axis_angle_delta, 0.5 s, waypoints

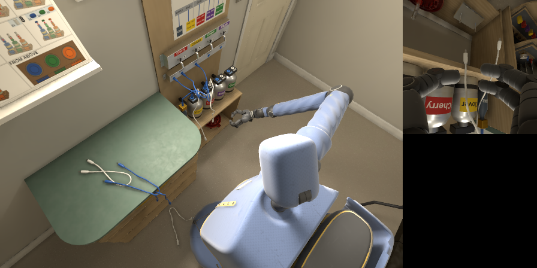R 583 -613 571, 63 43 -64, -58 82 -2, 30, tips 0 -27 159, 15 26 160, -15 26 160. Base. Camera 152 232 1950, 32 -36 -88, -69 -72 5

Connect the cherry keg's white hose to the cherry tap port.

position: 7.3 5.6 -1.5; rotation: 0.27 -0.68 -0.68 29.8; gripper: 3.0; thumb: 0.0 0.0 0.0; index: 0.0 -0.1 0.0; middle: 0.0 -0.1 0.0
base: 0.0 0.0 0.0
